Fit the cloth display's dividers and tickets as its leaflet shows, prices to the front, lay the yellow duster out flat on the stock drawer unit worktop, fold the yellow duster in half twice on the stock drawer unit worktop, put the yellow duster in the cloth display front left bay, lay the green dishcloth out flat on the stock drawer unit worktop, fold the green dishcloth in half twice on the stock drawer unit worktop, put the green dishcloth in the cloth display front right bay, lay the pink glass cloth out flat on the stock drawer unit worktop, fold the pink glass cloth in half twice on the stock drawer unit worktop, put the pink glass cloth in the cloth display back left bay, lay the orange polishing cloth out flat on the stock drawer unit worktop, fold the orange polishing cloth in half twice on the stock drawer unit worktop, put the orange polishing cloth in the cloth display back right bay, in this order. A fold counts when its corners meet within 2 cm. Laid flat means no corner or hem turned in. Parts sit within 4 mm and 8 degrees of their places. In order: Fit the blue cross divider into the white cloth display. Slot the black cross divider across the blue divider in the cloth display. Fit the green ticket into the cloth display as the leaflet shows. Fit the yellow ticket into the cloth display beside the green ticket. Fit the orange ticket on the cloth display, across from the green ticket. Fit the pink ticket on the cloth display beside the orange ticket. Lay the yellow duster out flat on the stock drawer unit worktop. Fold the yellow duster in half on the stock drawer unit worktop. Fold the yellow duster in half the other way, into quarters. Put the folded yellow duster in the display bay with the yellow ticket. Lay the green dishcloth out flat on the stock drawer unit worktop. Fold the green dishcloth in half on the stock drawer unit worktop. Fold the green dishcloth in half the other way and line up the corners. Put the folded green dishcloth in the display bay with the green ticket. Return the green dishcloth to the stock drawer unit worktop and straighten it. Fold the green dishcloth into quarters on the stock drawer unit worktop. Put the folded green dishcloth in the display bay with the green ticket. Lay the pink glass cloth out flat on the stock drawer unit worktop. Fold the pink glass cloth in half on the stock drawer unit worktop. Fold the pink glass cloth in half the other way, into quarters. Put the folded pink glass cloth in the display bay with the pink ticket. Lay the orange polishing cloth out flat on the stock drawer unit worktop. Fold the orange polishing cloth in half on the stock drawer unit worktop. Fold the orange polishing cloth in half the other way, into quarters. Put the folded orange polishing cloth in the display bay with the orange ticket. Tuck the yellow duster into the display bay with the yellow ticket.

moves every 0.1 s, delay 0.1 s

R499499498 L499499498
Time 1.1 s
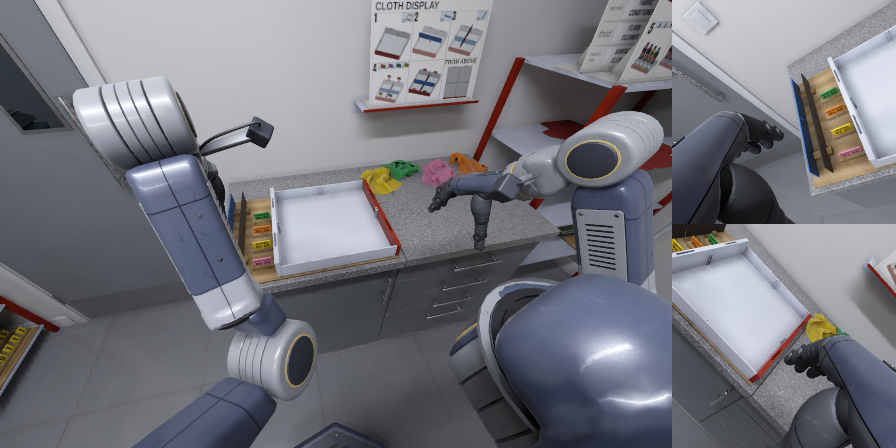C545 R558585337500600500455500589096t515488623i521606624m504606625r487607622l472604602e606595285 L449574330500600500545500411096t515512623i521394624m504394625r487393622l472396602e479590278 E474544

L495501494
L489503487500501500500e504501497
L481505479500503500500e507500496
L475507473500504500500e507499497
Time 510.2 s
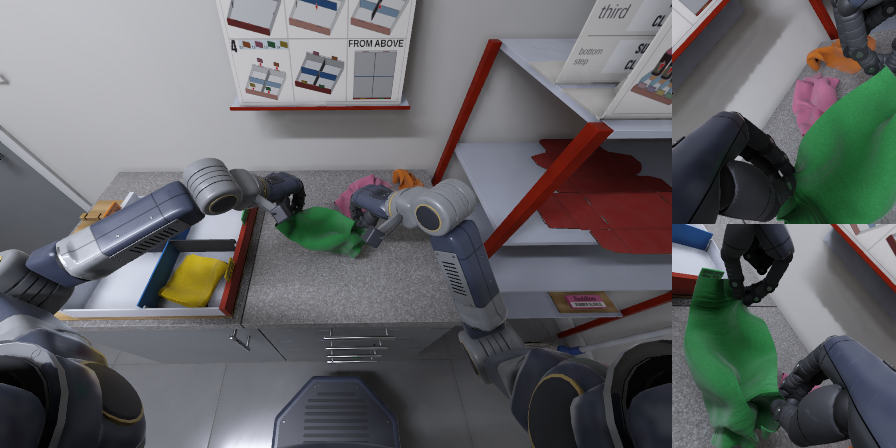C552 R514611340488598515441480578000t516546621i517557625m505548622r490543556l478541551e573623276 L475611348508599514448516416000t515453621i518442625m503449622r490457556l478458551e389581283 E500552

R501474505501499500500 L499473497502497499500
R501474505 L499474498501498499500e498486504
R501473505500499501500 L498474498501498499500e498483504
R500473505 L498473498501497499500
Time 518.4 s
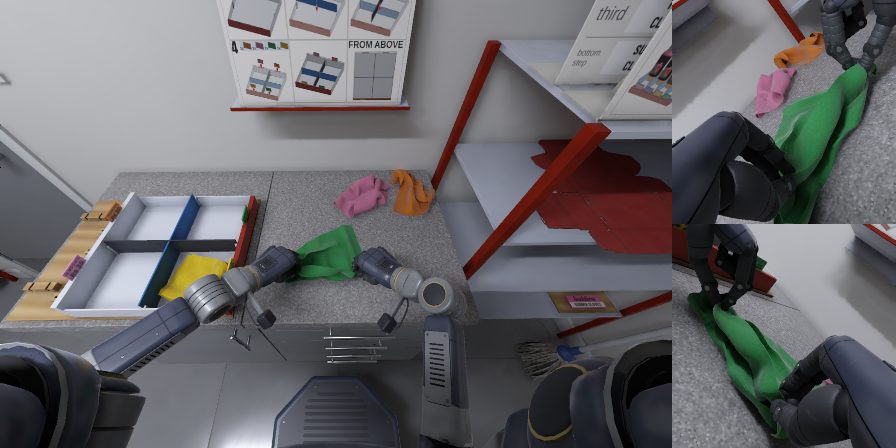C552 R516648324474593528438462569000t516546621i517557625m505548622r490543556l478541551e537628221 L471651325521594527443535425000t515453621i518442625m503449622r490457556l478458551e388603240 E500552

Lt501500499i503506497m502497500r500502506l501501503
L500500499t499513503i503497500m502490503r500502505l501502504
Lt497515503i501496500m502489503r500501507l501502507
Lt497515503i502495501m502490503
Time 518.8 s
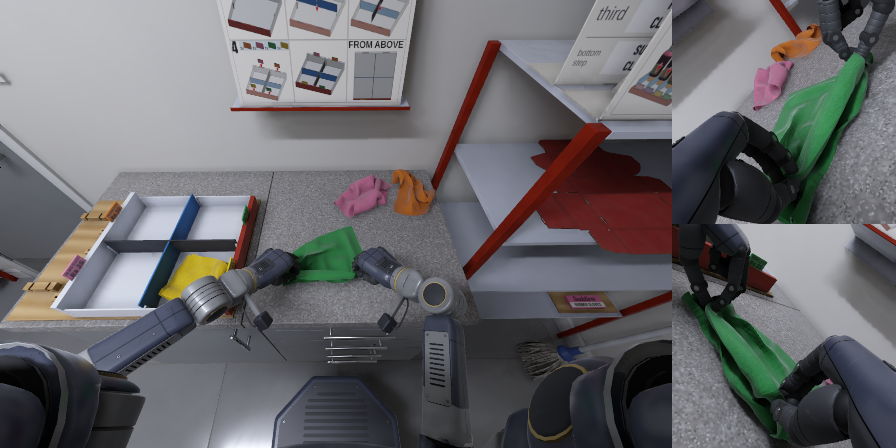C552 R516648324474593528438462569000t516546621i517557625m505548622r490543556l478541551e537628221 L470651325520594527443533425008t516463624i523440625m506441625r490459562l479460556e387602240 E500552

Lt499506501i501498501m501497501r500501503
Lt500501500r500500501l500500501
Lt500502500i500497500m500498500r500500501
Lt500508499i500491499m500491499
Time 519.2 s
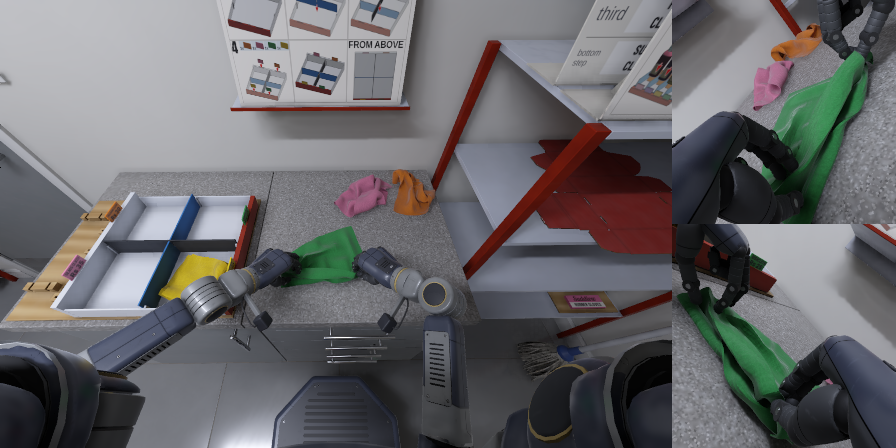C552 R516648324474593528438462569000t516546621i517557625m505548622r490543556l478541551e537628221 L470651325520594527443533425017t515469624i524437626m507437626r490460566l479461559e387602240 E500552

Lt500508500
Lt500506500
hold
hold
L501498499
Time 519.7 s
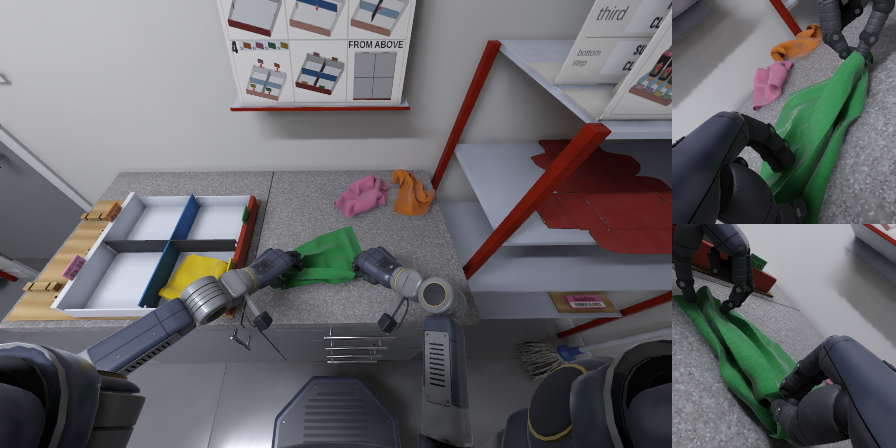C552 R516648324474593528438462569000t516546621i517557625m505548622r490543556l478541551e537628221 L470651325520594527443533425034t515477624i524429625m507428625r490460566l479461559e387602240 E500552

L501494500499500501500
L501488500
L501482499498500502500
L501478499497500503500m500501500
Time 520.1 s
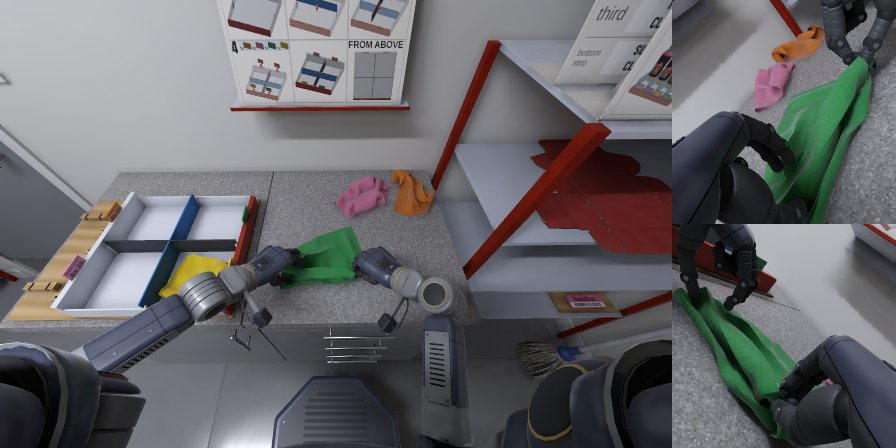C552 R516648324474593528438462569000t516546621i517557625m505548622r490543556l478541551e537628221 L470648325519595525443532424034t515477624i524429625m507428625r490460566l479461559e387601241 E500552

L500477501496500503500
L498479505496501503500t500499500i500499500m500499500
L495482510496502504500t501495499i500501500m500501500r500500499
L493483514495503504500t500499500i500502500r500501500
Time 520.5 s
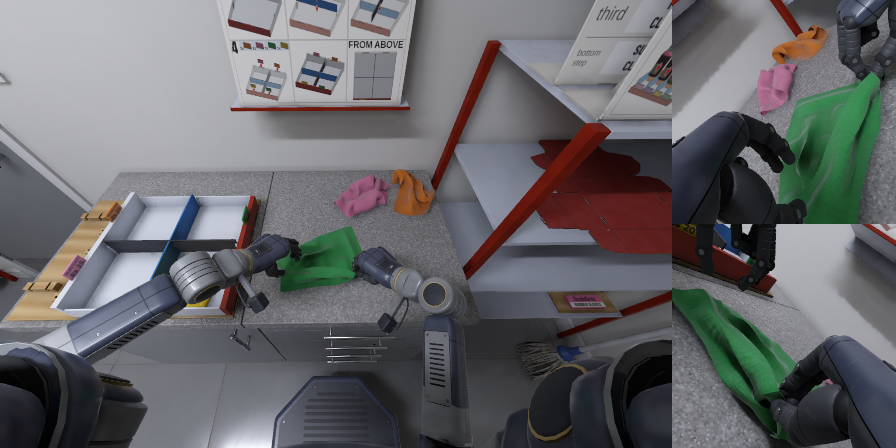C552 R516648325474593528438462569000t516546621i517557625m505548622r490543556l478541551e537628221 L469639326515597519440524423034t515477624i524428625m507428625r490460566l479461559e383596249 E500552

L493484516495503504500t501494499i500503500m499503500r500500499
L493484516496503504500t500501500i500501500m500501500r500500501
L495487512497503503500t500496500i500501500m500502500r500499500
L497491508498502502500t500503500m500500501
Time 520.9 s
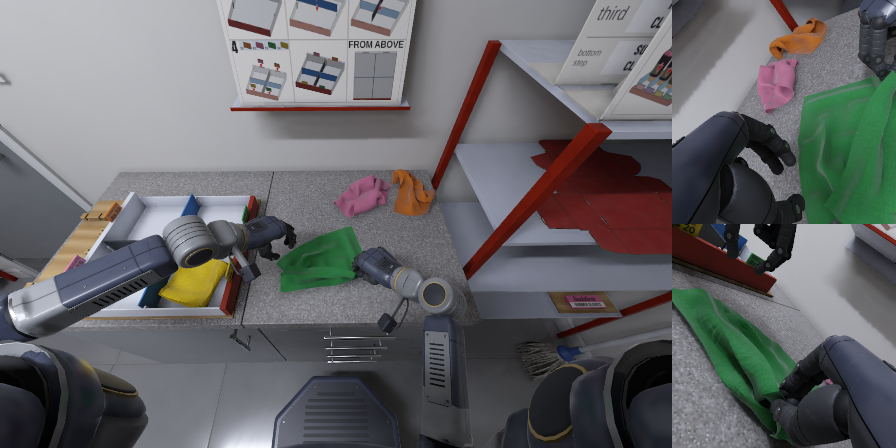C552 R516648324474593528438462569000t516546621i517557625m505548622r490543556l478541551e537628220 L466632333509599511435514425028t515473624i524431625m506431625r490460566l479461559e380579264 E500552

L499495503
L500498500t500503500
L500499499500500500500
Lm500500499r500501500
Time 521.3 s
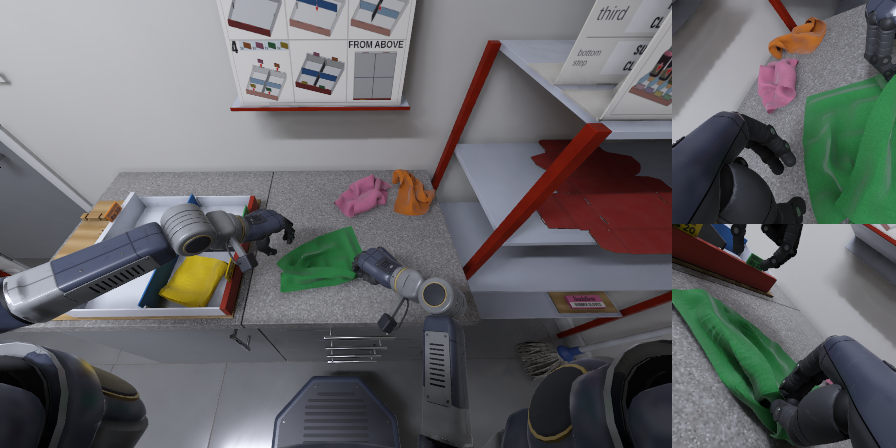C552 R516648324474593528438462569000t516546621i517557625m505548622r490543556l478541551e537628220 L465630335509599510435513426030t515475624i524431625m506431626r490459566l479461559e379577265 E500552

hold
R501499499 L501500499
R503498498500499500500 L501501499499496501500
R505496497 L500501500499492501500
R507494495501498500500 L500501500499489501500
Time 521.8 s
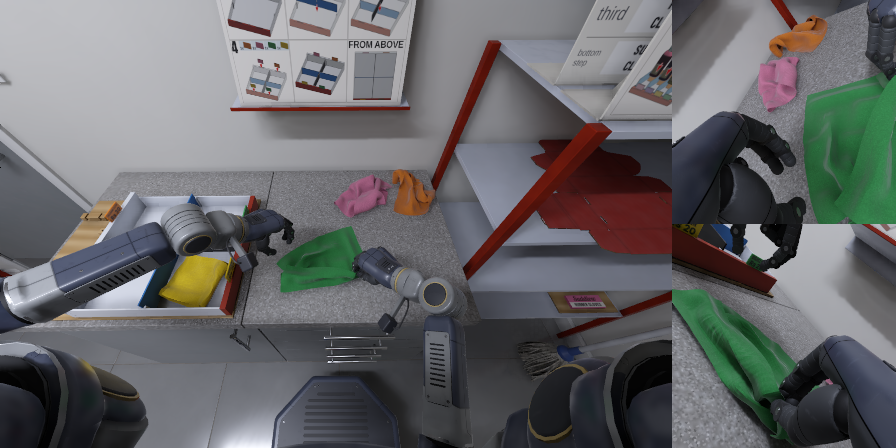C552 R516648324474593527438462569000t516546621i517557625m505548622r490543556l478541551e537629221 L465631335508599509438512423030t515476624i524431625m506431625r490460566l479461559e380579266 E500552

R508493494501498500500 L499502500499486501500
R508493494500498500500 L499503501499485501500e507515504
R508493494500498500500 L499503502498485501500
R509494494500497500500 L499503501498485501500
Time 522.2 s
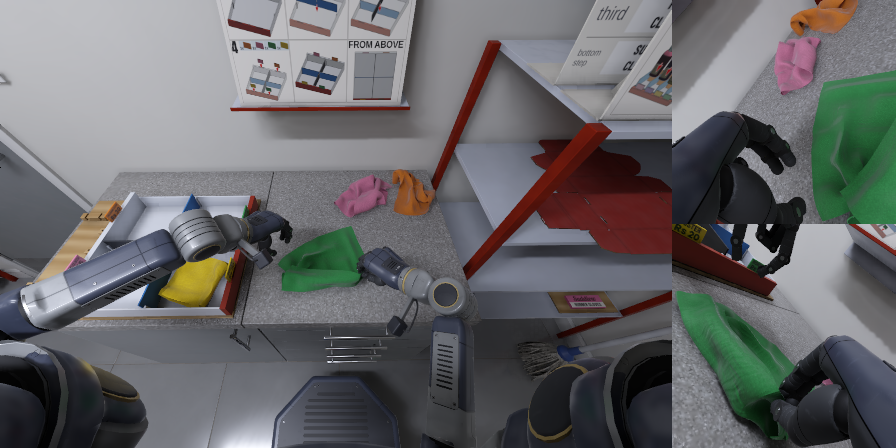C552 R519645322474592528436462567000t516546621i517557625m505548622r490543556l478541551e537628221 L464632335505599509452510413030t515476624i524431625m506431625r490460566l479461559e382584266 E500552

R509495494 L499503500499485501500
R509498494500498500500 L500503500499485501500
R508502493499498500500 L500504500498485501500
R508503493499498501500 L500504499498485501500
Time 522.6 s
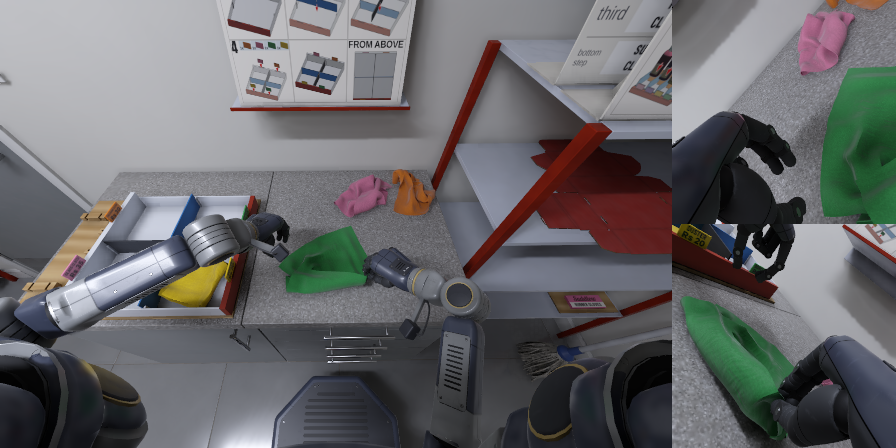C552 R523643320473593527434462565000t516546621i517557625m505548622r490543556l478541551e536629222 L463634336502600507476507403030t515476624i524431625m506431625r490460566l479461559e387593270 E500552

R508503493500498500500 L500504499498484501500e512510512
R508503493500498500500 L501504499498484501500e512509513
R508503493500498500500 L501504499498486501500e512509512
R506502494 L500503499499489500500
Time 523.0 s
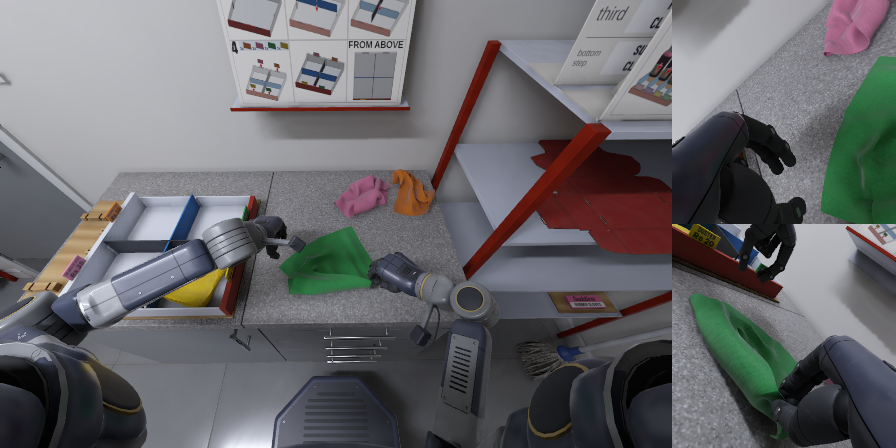C552 R526645317472593525432462563000t516546621i517557625m505548622r490543556l478541551e535628221 L463636336500600504497504400030t515476624i524431625m506431625r490460566l479461559e391597273 E500552

R505501496500499500500 L500502499499492500500
hold
L501500499500499501500
hold
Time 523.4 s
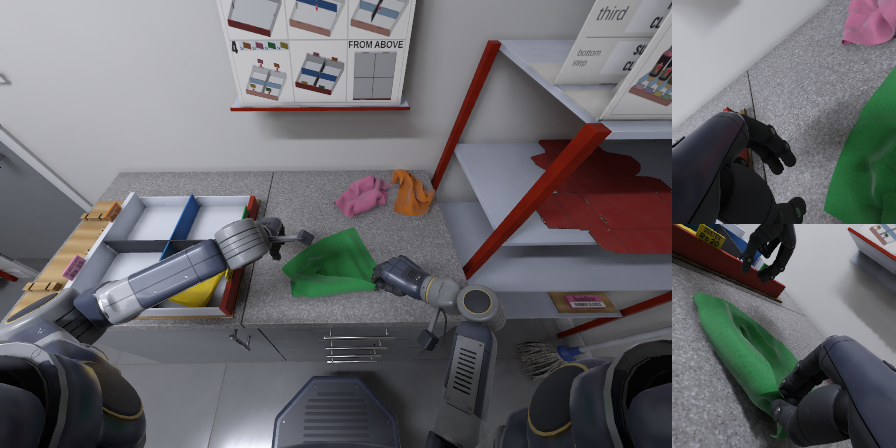C552 R528645316471593525431462562000t516546621i517557625m505548622r490543556l478541551e535628221 L463637336500600502510502401030t515476624i524431625m506431625r490460566l479461559e394599276 E500552

hold
R503510497
R505518496
R503513497t502518491i504485494m500496497r500499502l500499501
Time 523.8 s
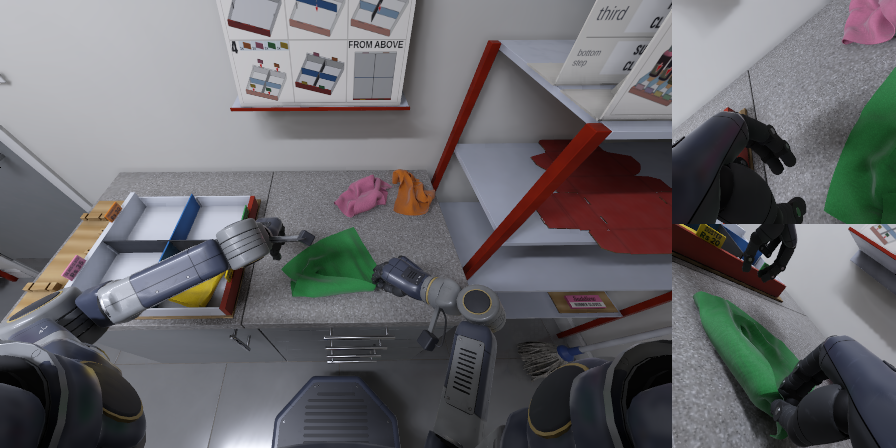C552 R528648315472593525431462562000t516546621i517557625m505548622r490543556l478541551e534628221 L463637336499600502510502401030t515476624i524431625m506431625r490460566l479461559e394599276 E500552

Rt500501499i506496498m501506501r500499504l501499503
Rt498488503i504503500m501513503r500498508l501498507
Rt496485503i502505500m501513503l500499505
Rt496485503i501505500m501510502
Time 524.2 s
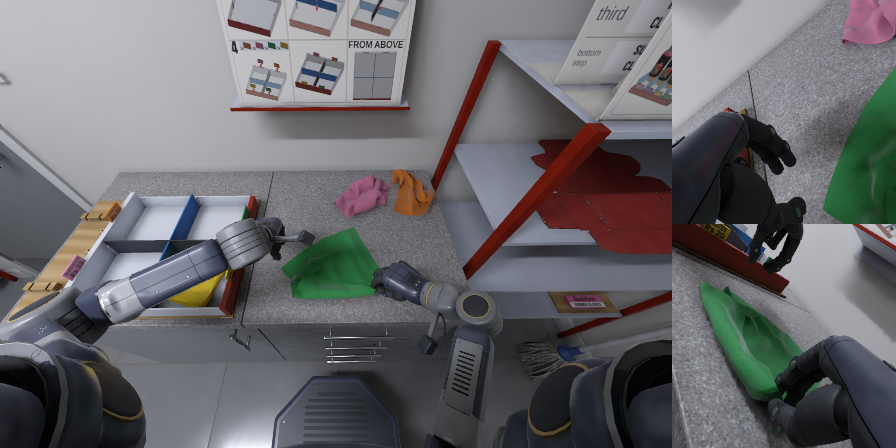C552 R529651315471593525431462562003t517540623i523558625m506557624r490541562l479539556e533627220 L463637336499600502510503401030t515476624i524431625m506431625r490460566l479461559e394599276 E500552

Rt499494501i501503500m500503501r500500502l500500502
Rt500499500r500500502
Rt500498500i500504500m500503500
Rt500492500i500509501m500509500l500500501
Ri500508500
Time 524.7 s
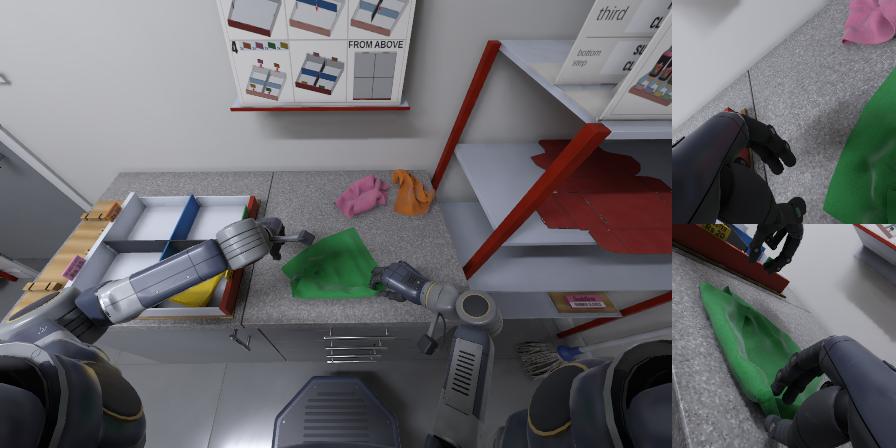C552 R529651315471593525431462562020t515530625i524564625m506564625r490540566l479539559e533627220 L463637336499600502510503401030t515476624i524431625m506431625r490460566l479461559e394599276 E500552

Ri500505500m500505500
hold
hold
R501498499
R501491499499499498500
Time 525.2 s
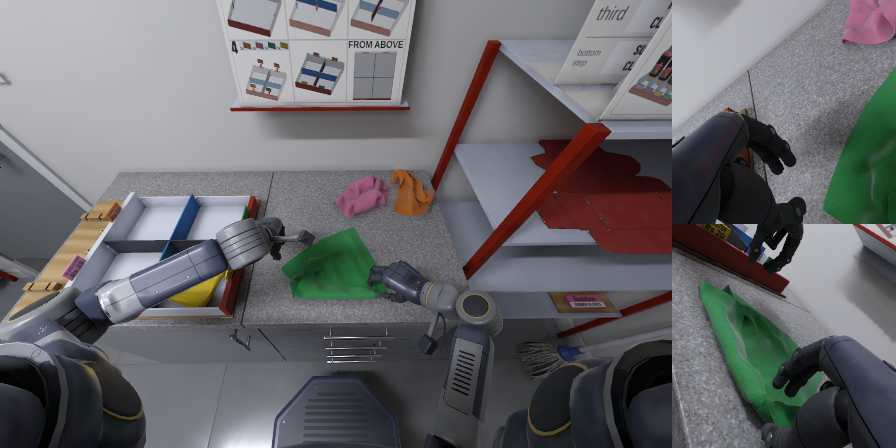C552 R529650315471593525431462562034t515523625i524571625m506571625r490541566l478539559e533628220 L463637336499600502510503401030t515476624i524431625m506431625r490460566l479461559e394599276 E500552

R500483499497497496500
R499475499495496494500
R499470502493496493500
R496476511494499493500
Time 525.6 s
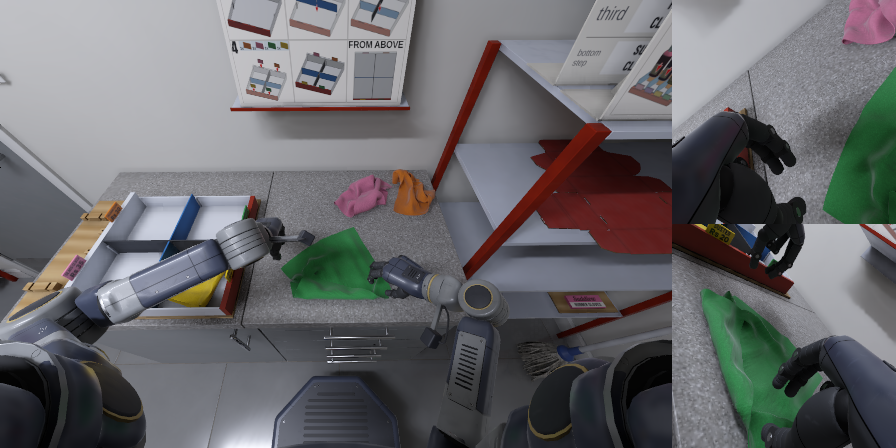C552 R529644315476595520427469561034t515523625i524571625m506571625r490541566l478539559e539630224 L463637336499600502510503401030t515476624i524431625m506431625r490460566l479461559e394599276 E500552

R493485522495503494500t500501500i500499500m500499500
R490491528495505496500
R489492531496506496500t500502500
R490493531496506496500t500501500i500499500m500499500
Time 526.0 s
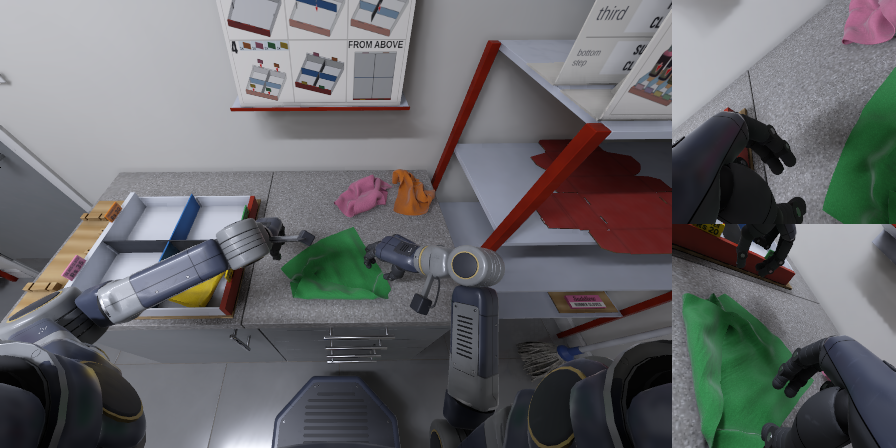C552 R525636325486598511427483566032t515523625i524570625m506570625r490541566l478539559e557634244 L463637336499600502510503401030t515476624i524431625m506431625r490460566l479461559e394599276 E500552

R490494531496507496500t500501500
R490496530497508496500
R490499530497508496500 L500499499
R490504529498510498500e510491531
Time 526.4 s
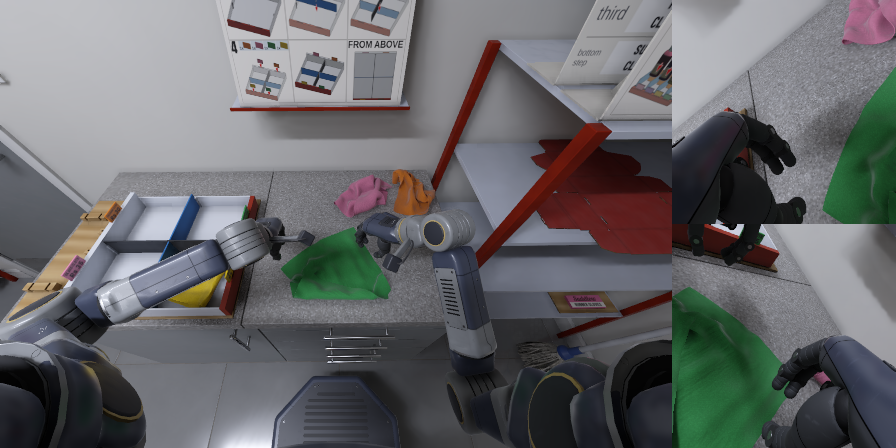C552 R521634338494600506434492574030t515524625i524570625m506570625r490541566l478539559e565631262 L463637336499600502510503401030t515476624i524431625m506431625r490460566l479461559e394599276 E500552

R490510529498512499500e505492523
R490513528498512499500
R490513527499512499500
R490513527499512499500
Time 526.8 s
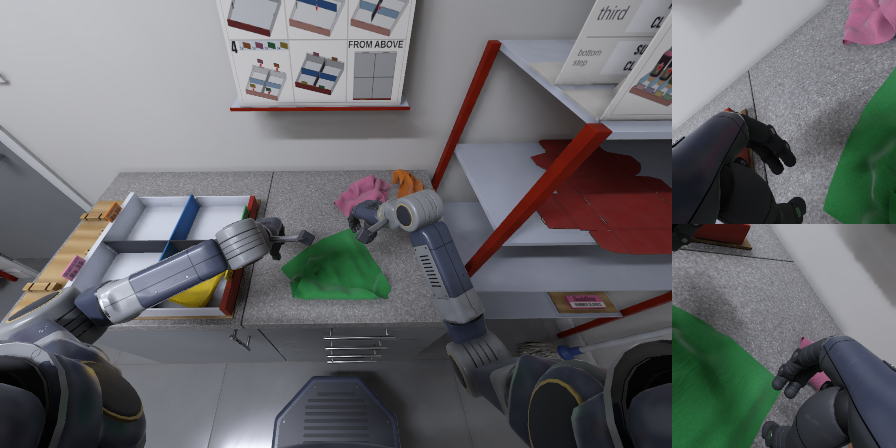C552 R517638350497600502445496584030t515524625i524570625m506570625r490541566l478539559e566628270 L463637336499600503510503401030t515476624i524431625m506431625r490460566l479461559e394599276 E500552

R490512526499512499500
R492510520499509499500
R494507513500506500500
R498503506501504500500
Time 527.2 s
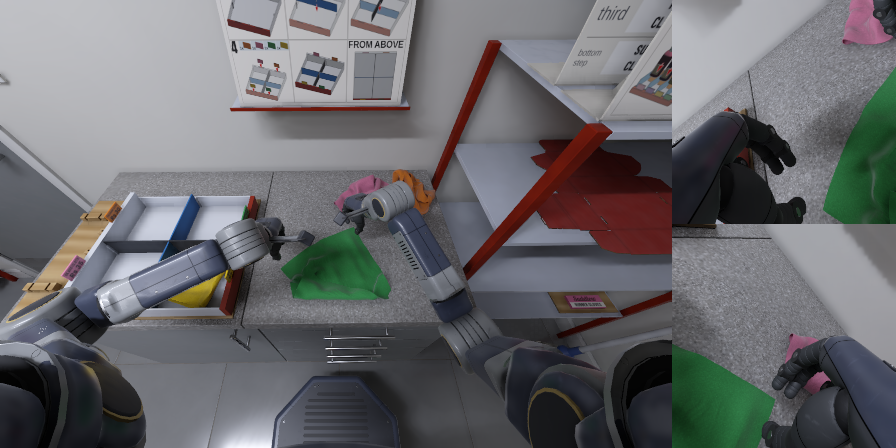C552 R512644362500600500461500592030t515524625i524570625m506570625r490541566l478539559e564624280 L463637336499600502510502401030t515476624i524431625m506431625r490460566l479461559e394599275 E500552

hold
R501500499500500500500
hold
R500499499
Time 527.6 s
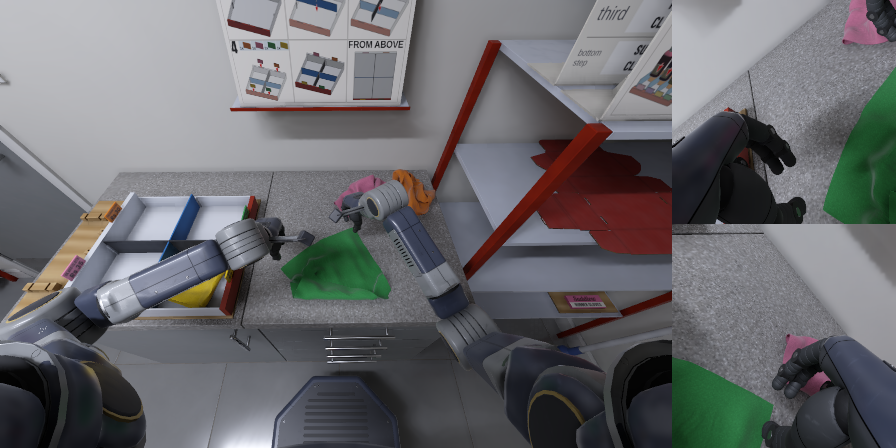C552 R512644363500600500463500593030t515524625i524570625m506570625r490541566l478539559e563624280 L463637336499600502510503401030t515476624i524431625m506431625r490460566l479461559e394599276 E500552

R500499499 L501500499500499500500
R501502499500498500500 L502504498500496500500
R501505500500495500500 L503509497499493500500
R501507501500493500500 L505514495499490500500
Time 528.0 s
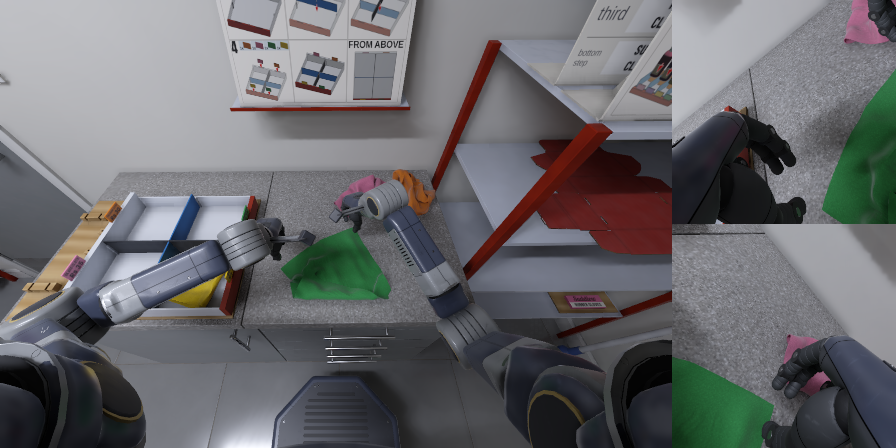C552 R512645363500600500461500592030t515524625i524570625m506570625r490541566l478539559e564624280 L463638335499600502514502401030t515476624i524431625m506431625r490460566l479461559e396601276 E500552

R501509502501491500500 L506518495499487500500
R502510502501490500500 L507519494498486499500
R502511501500491500500 L506519494498486499500e516513505
R501511500500495501500 L504519496499491500500
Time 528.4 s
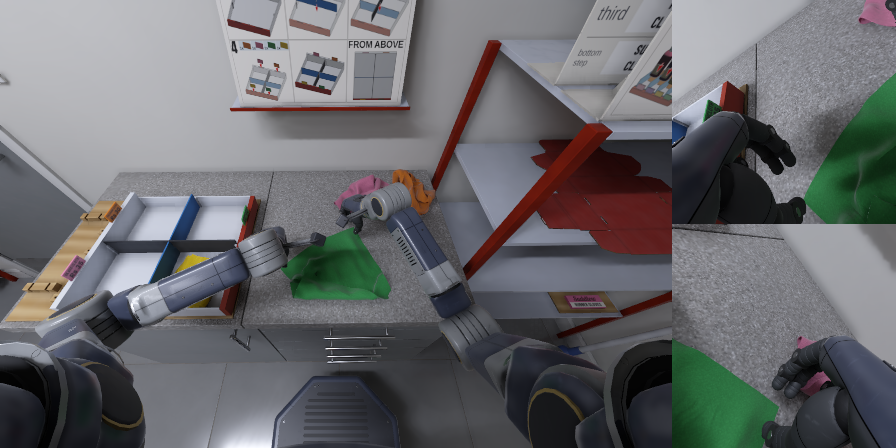C552 R512649364500600501449499586030t515524625i524570625m506570625r490541566l478539559e565624280 L465646333500600499533499406030t515476624i524431625m506431625r490460566l479461559e403607277 E500552

R500511499500498501500 L502519498500496501500
R500508499500499500500 L501516498
R500505499 L500511498500500500500
R500503499
